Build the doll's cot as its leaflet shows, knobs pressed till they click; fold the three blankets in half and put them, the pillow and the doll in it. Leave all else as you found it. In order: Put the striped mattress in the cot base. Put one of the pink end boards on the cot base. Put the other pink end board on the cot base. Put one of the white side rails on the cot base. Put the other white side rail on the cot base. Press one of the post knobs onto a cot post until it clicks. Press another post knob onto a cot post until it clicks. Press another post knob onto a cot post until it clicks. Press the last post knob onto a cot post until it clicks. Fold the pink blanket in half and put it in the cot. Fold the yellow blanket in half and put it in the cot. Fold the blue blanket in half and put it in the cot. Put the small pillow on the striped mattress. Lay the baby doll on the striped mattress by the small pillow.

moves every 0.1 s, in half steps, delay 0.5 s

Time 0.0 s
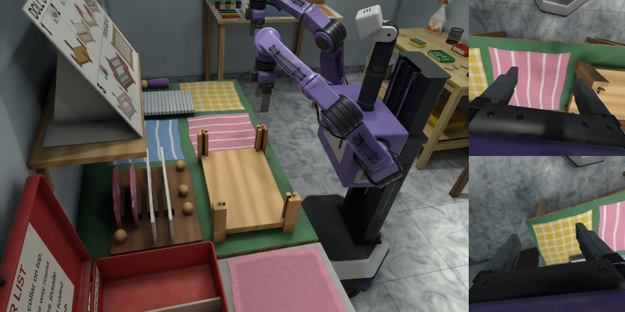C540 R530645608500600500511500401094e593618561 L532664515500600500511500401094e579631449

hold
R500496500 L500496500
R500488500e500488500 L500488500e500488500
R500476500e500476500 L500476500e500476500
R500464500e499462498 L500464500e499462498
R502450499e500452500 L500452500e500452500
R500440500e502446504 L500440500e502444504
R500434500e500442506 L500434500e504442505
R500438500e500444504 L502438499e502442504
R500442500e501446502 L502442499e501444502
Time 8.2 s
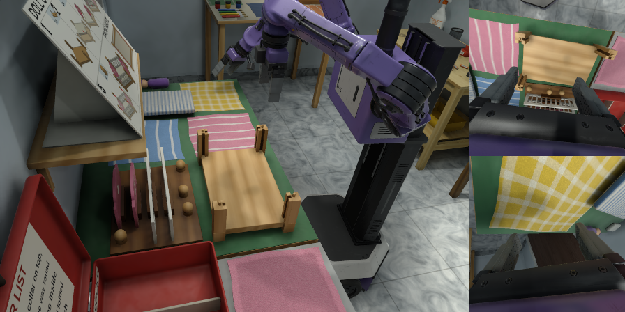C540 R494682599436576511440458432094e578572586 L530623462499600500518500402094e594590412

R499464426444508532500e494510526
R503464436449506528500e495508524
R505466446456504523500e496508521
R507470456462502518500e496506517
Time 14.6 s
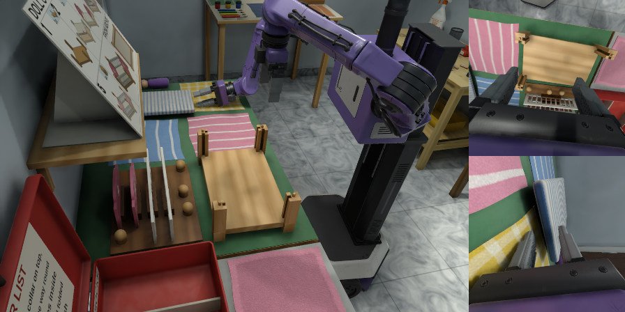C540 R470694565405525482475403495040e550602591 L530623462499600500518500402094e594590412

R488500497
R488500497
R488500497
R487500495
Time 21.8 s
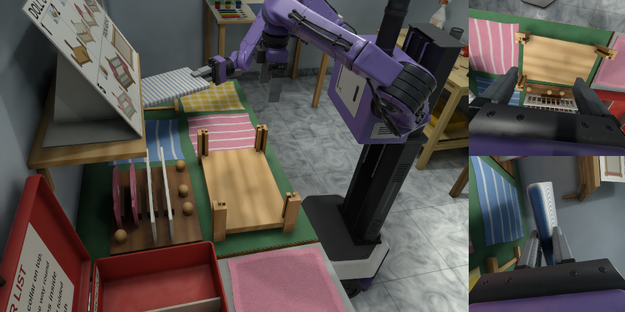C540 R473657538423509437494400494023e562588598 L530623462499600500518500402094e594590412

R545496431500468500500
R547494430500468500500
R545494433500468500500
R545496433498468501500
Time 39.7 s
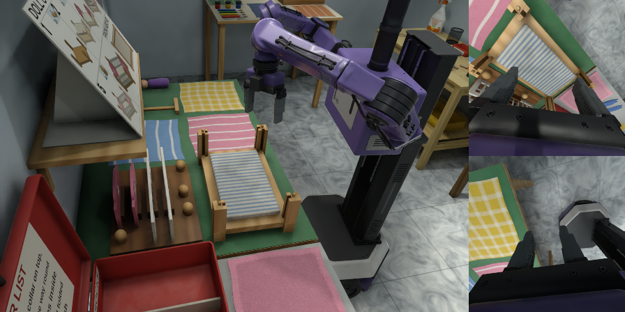C540 R541670604500600500598500519043e602646652 L528644459506598481584485448094e590600417

L494526476460396534500e485492530
L494524476458394539500e484494529
L494522476458394544500e483494531
L494520476456396549500e483494531
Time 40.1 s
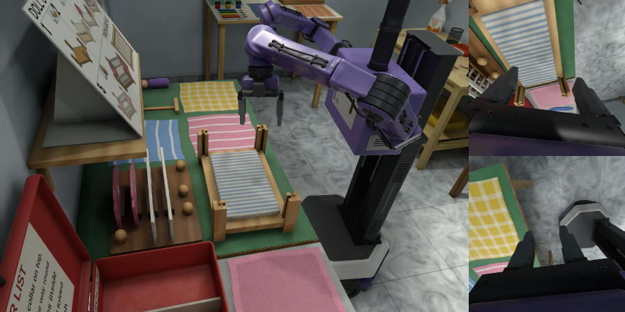C540 R541670604500600500598500519043e602646652 L526648455510594468599491504094e587600421

L494518474454398554500e483496531
L494516476453400559500e483496531
L494514476453404563500e484496533
L494512476452408566500
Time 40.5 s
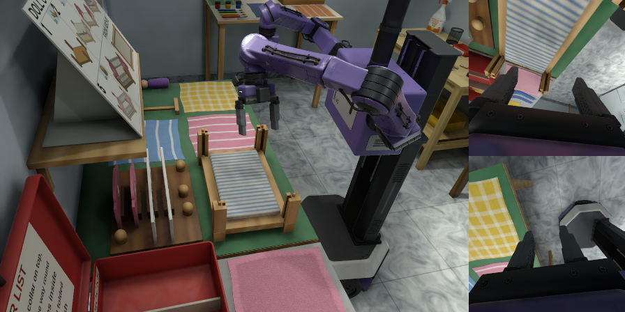C540 R541670604500600500598500519043e602646652 L525652452513588455583515554094e585598426

L496508476451412569500
L497506477452416570500e485498532
L495506478452422572500e488498533
L496504480453428574500e488498533
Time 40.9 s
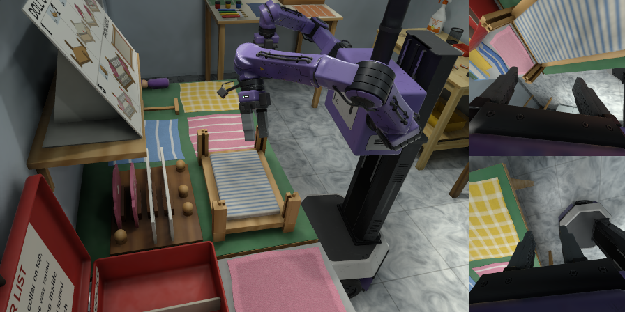C540 R541670604500600500598500519043e602646652 L524655448516579441531552579094e582598431

L496502480453434574500e488500529
L497500482456440571500e488500527
L496500484458446570500e489500526
L496498486461452567500e490500524
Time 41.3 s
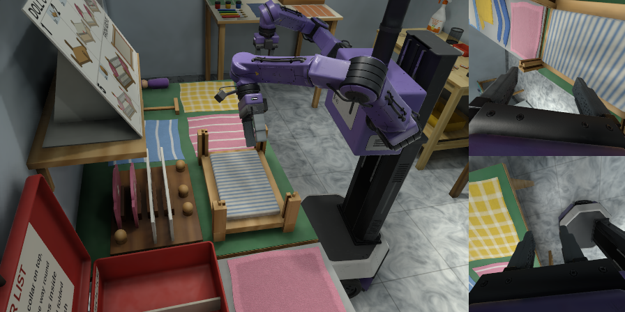C540 R541670604500600500598500519043e602646652 L523656444519567428461572557094e580597436

L496498486464458563500e492502523
L497498488467462560500e493502520
L498498490471468554500e493502518
L498496490473472548500e494500516
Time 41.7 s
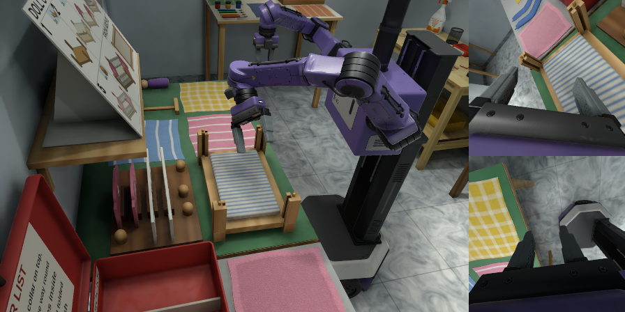C540 R541670604500600500598500519043e602646652 L523656441520557420423560523094e578597441

L497496493477478542500e495500513
L498496494481482536500e497500512
L498498496484486529500
L498498496490490522500
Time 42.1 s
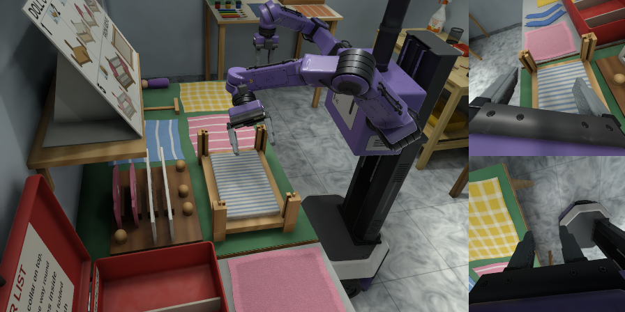C540 R541670604500600500598500519043e602646652 L522656439521548415405530494094e576598445

L498498496493494514500
hold
L502500499499498503500
hold
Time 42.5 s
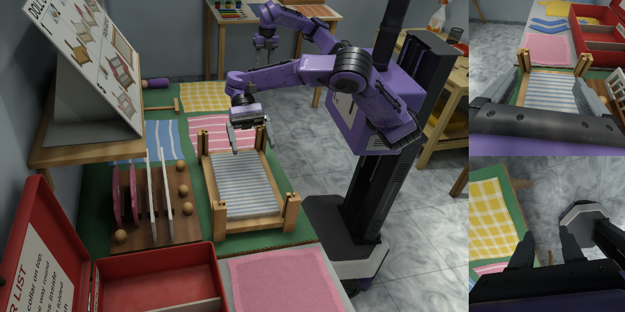C540 R541670604500600500598500519043e602646652 L522655438521542411402505479094e576598447

L500500500
hold
hold
B502500500
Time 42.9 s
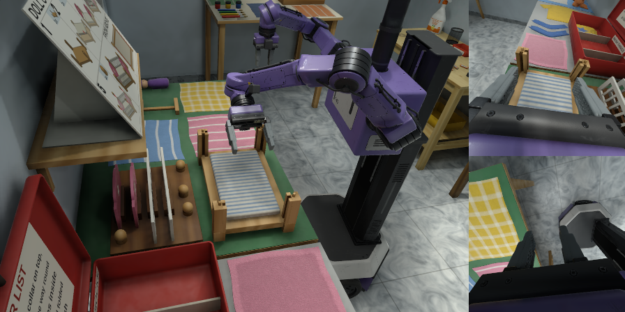C540 R541670604500600500598500519043e602646652 L522655438521541411403500477094e576598447

B511500500
B524500500
B538500500
B549500500
B557500499
B561500499
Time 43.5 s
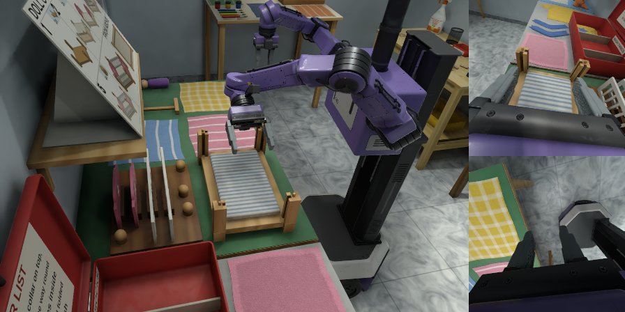C540 R540670604500600500598500519043e600646652 L521655438521541411403500477094e574598447

B561500499
B557500500
R502500499 B551500500
B541500500
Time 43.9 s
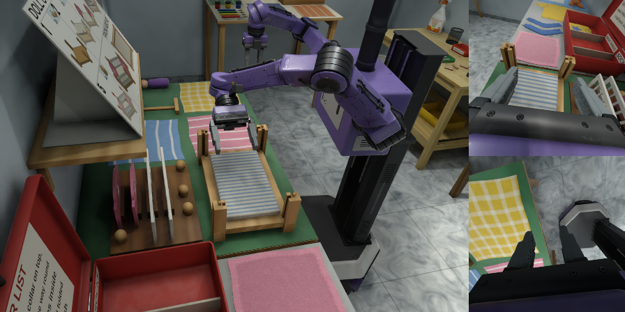C540 R523670602500600500598500519043e581646650 L504655436521541411403500477094e554598445

B528500499
B513500500
hold
hold
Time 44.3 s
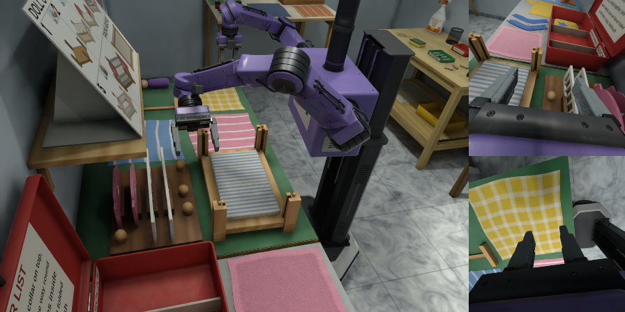C540 R495670599500600500598500519043e556646647 L475656433521541411403500477094e530598442

hold
hold
L495504498500500500495
L495506493500500500486
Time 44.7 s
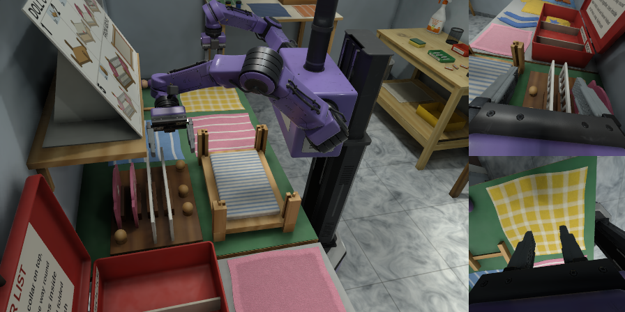C540 R487670598501600500598499519043e549646646 L467656432521541411403500477094e522598441

L491512489
L487518484500500500487
L481526482
L478528479500500500488
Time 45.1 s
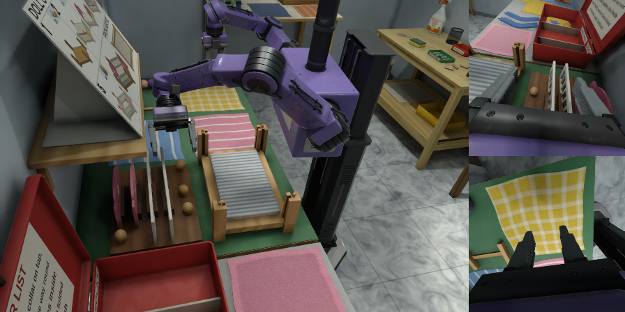C540 R488670598500600500598500519043e549646647 L468655432521541411403500477089e522598441

L475530476
L472528475500500500491
L470526476
L467522479500500500495
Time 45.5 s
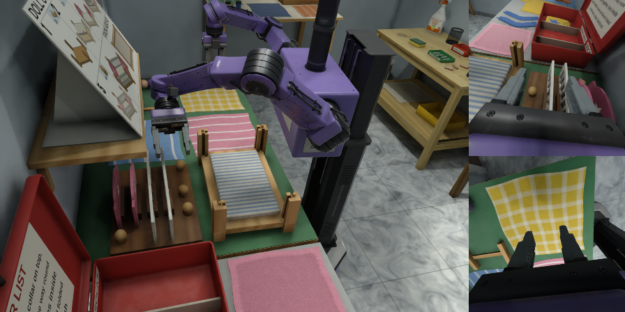C540 R488670598500600500598500519043e549646647 L466658430521541411403500477067e520600440

L464518481
L462512481500500500497
L458508483
L456506484500500500496
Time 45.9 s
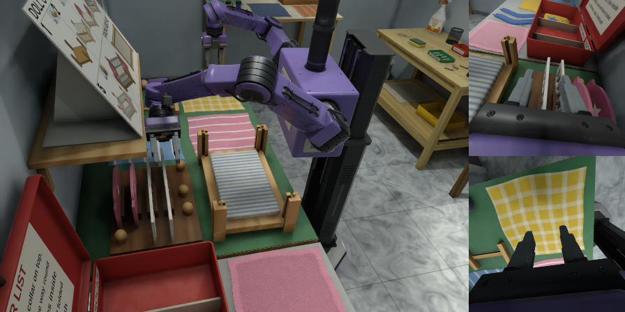C540 R488670598500600500598500519043e549646647 L462662426521541411403500477046e517605439

L454504485
L454504485500502500497
L456504484
L456502484
